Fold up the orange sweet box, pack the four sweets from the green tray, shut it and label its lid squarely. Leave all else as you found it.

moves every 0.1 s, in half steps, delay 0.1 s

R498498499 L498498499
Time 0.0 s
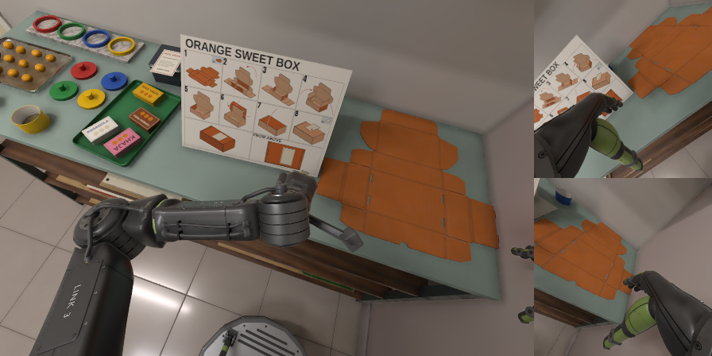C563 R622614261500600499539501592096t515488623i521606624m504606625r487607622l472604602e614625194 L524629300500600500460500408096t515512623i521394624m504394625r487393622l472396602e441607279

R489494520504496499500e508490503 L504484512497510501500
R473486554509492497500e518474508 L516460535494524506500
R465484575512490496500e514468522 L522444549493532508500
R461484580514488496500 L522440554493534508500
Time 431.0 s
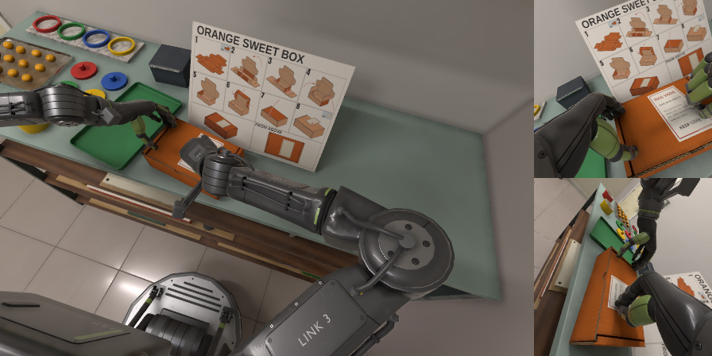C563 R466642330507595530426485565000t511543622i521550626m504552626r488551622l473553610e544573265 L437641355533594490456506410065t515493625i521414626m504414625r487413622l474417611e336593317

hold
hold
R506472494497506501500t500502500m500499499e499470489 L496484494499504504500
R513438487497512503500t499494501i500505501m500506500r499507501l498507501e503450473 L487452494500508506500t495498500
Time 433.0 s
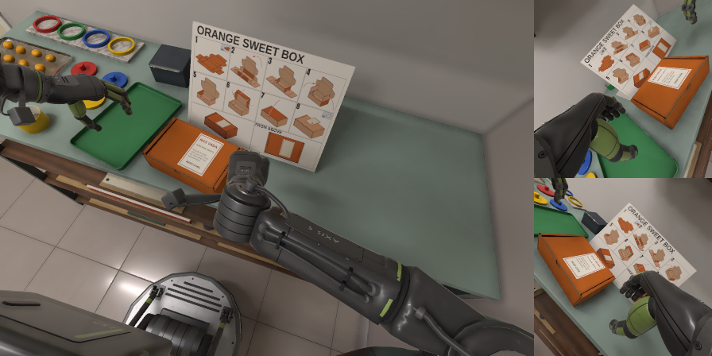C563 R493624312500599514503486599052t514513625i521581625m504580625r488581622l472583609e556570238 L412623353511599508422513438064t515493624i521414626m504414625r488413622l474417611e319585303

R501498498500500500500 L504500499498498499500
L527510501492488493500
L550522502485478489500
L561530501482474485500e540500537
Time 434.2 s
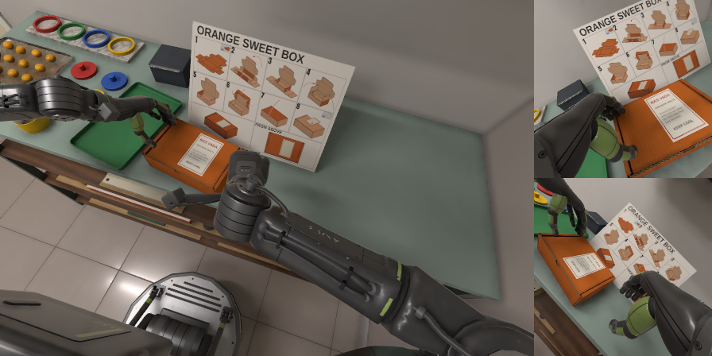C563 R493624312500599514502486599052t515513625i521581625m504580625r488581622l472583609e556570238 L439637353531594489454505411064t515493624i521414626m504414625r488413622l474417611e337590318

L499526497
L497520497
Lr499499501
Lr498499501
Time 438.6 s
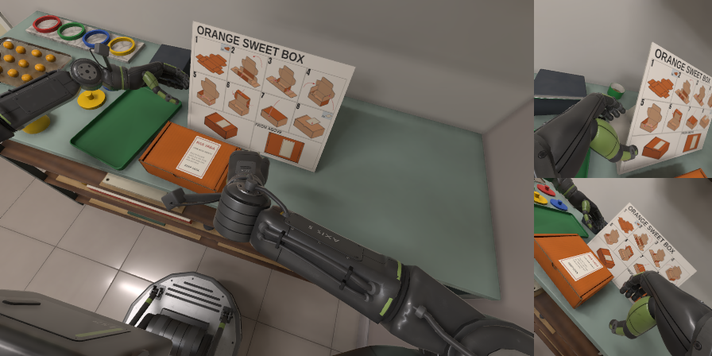C563 R493624312500599514502486599052t515513625i521581625m504580625r488581622l472583609e556570238 L446635390584547473470499405064t515493624i521414626m504414625r487413622l472412610e350612321

L525504489
L516502489e507496504
L510500489e501494503
L504500487e497496501
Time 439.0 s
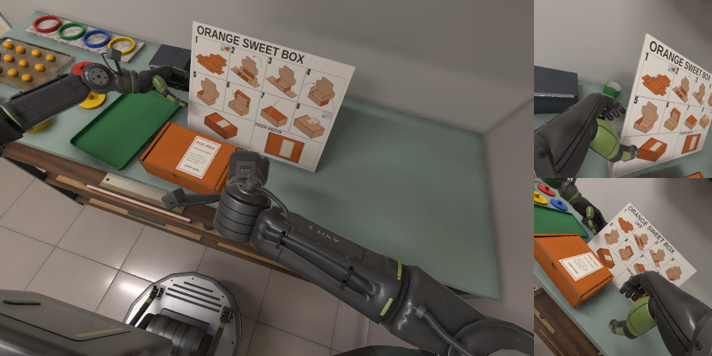C563 R493624312500599514502486599052t515513625i521581625m504580625r488581622l472583609e556570238 L452636388584547473470499405064t515493624i521414626m504414625r487413622l472411609e353612322

L499500485
L495498484
L494498481
L494496479
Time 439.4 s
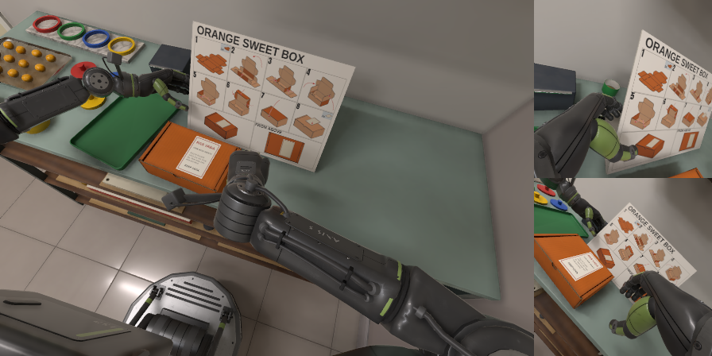C563 R493624312500599514502486599052t515513625i521581625m504580625r488581622l472583609e556570238 L452637385584547473470499405064t515493624i521414626m504414625r487413622l472411609e350612321

L494496479
L494498479
L492498480
L492498480
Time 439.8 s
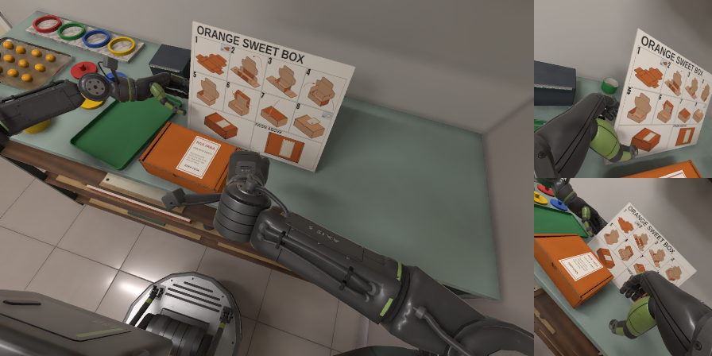C563 R493624312500599514502486599052t515513625i521581625m504580625r488581622l472583609e556570238 L451636381584547473470499405064t515493624i521413625m504414625r487413622l472411609e347611320

L494496479
L494496479
L495498484
hold
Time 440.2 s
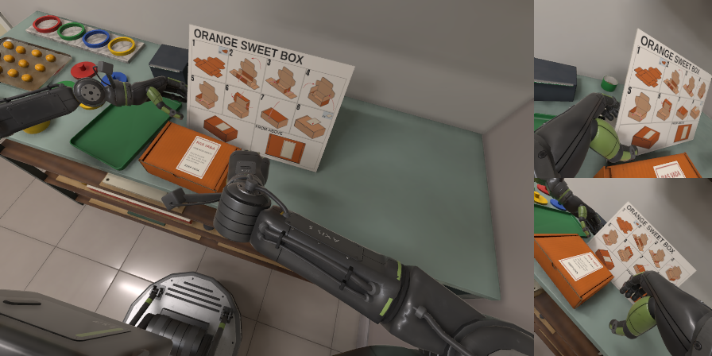C563 R493624312500599514502486599052t515513625i521581625m504580625r488581622l472583609e556570238 L450636377584547473470499405064t515493624i521413625m504414625r487413622l472411609e343609319

hold
hold
L499498491
L496498486
L494496485
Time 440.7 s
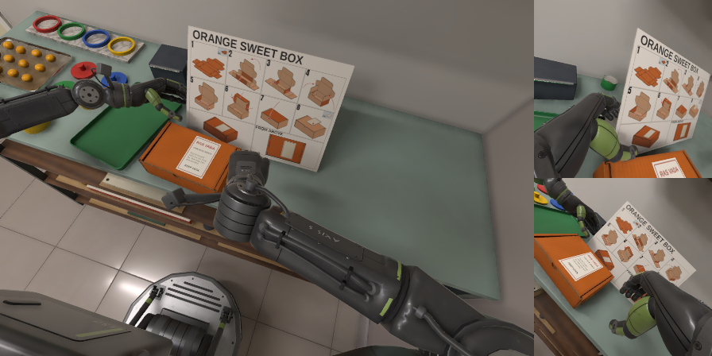C563 R493624312500599514502486599052t515513625i521581625m504580625r488581622l472583609e556570238 L449637376584547473470499405064t515493624i521413625m504414625r487413622l472411609e342609318

L494498485
L497498491
hold
hold
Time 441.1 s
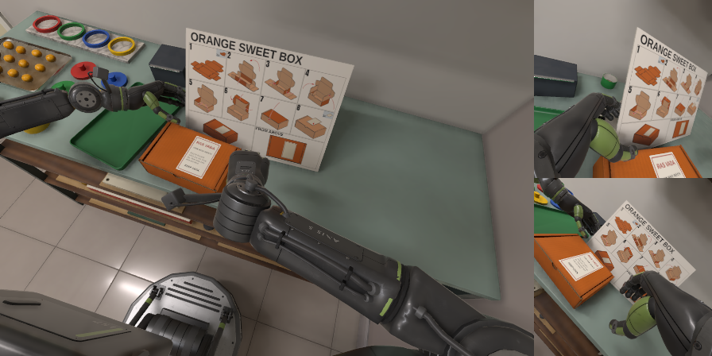C563 R493624312500599514502486599052t515513625i521581625m504580625r488581622l472583609e556570238 L448637374584547473470499405064t515493624i521413625m504414625r487413622l472411609e340608317

hold
hold
L499496496
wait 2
L498496506
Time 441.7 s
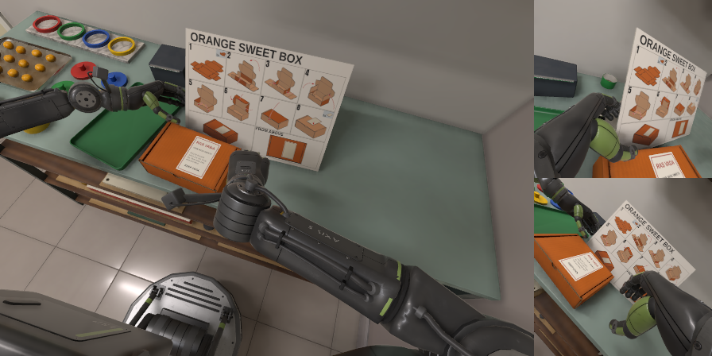C563 R493624312500599514502486599052t515513625i521581625m504580625r488581622l472583609e556570238 L448636373584547473470499405064t515493624i521413625m504414625r487413622l472411609e340608317

L497496514
L497496516
L493496515
L481492513
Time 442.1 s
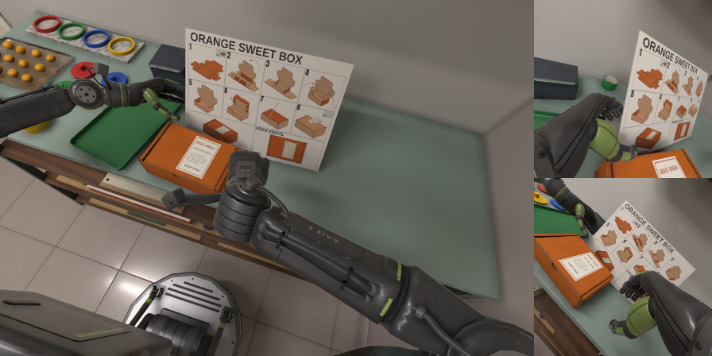C563 R493624312500599514502486599052t515513625i521581625m504580625r488581622l472583609e556570238 L448636376584547473470499405064t515493624i521413626m504414625r487413622l472411609e341609318

L465486509
L442476508503500503500e470484488
L429468499503500509500e456470481
L434464476506500519500e449454477
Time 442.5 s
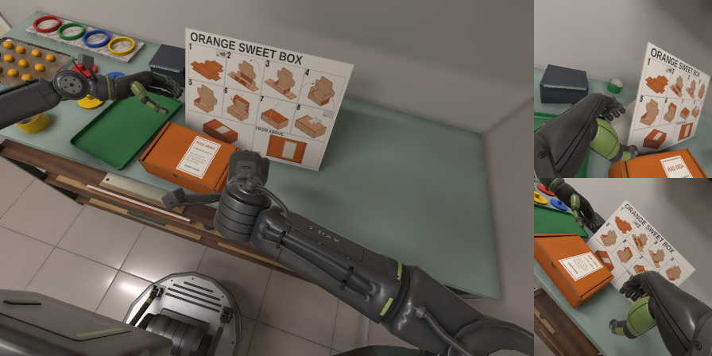C563 R493624312500599514502486599052t515513625i521581625m504580625r488581622l472583609e556570238 L439633379583549474470500405064t515493624i521413626m504414625r487413622l472411609e338608316

L445466450509500528500
L451464437511500531500
L454466436510500533500
L455468439510500533500
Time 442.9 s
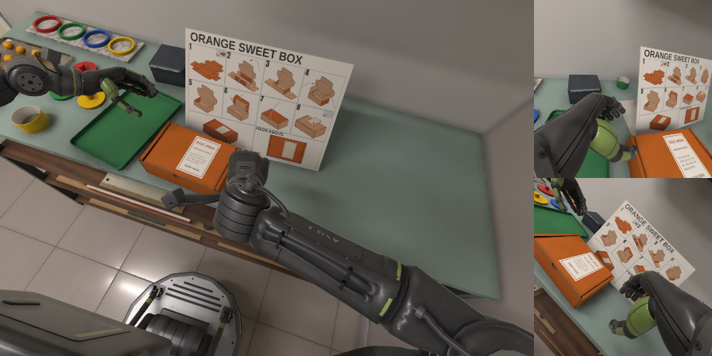C563 R493624312500599514502486599052t515513625i521581625m504580625r488581622l472583609e556570238 L426626369571567478470500405064t515493624i521413626m504414625r487413622l472411609e326597309

L455468439510502533500
L455468439509502535500
L458468442509500530500
L475480462504500518500
